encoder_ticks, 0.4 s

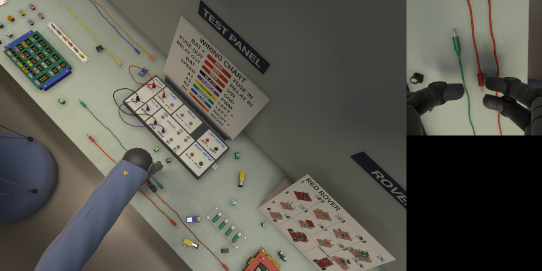R joints 105 68 -124 103 -66 1 -57, 676 -550 55, 4 4 -100, -100 -2 -4, 28, tips 0 -26 158, 15 24 160, -15 24 160. Torso joints 722. Base. Camera 619 -747 1277, 28 17 -94, 83 -53 15
3239,2825,642,3224,1294,2061,1394,28,0,-26,158,15,24,160,-15,24,160,722,0,0,2048

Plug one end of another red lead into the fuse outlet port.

3237,2807,619,3217,1285,2053,1263,29,0,-26,159,15,25,160,-15,24,160,720,0,0,2048
